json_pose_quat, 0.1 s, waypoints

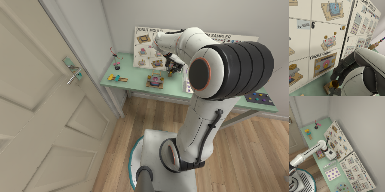R 627 33 55, 0 0 -100, 45 -90 0, 15, tips 22 48 176, 34 85 178, 8 83 177, -14 57 86, -30 57 77. Base. Camera 11 166 584, 55 7 -83, 13 -99 0
{"arm": {"position": [0.627, 0.033, 0.055], "rotation": [0.000, 0.974, 0.229, 0.002], "gripper": 0.015, "thumb": [0.022, 0.048, 0.176], "index": [0.034, 0.085, 0.178], "middle": [0.008, 0.083, 0.177], "ring": [-0.014, 0.057, 0.086], "little": [-0.030, 0.057, 0.077]}, "base": [0.000, 0.000, 0.000]}

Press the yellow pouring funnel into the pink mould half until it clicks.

{"arm": {"position": [0.617, 0.042, 0.080], "rotation": [0.003, 0.974, 0.226, 0.004], "gripper": 0.000, "thumb": [0.024, 0.074, 0.167], "index": [0.031, 0.072, 0.173], "middle": [0.008, 0.071, 0.172], "ring": [-0.014, 0.058, 0.082], "little": [-0.030, 0.059, 0.073]}}
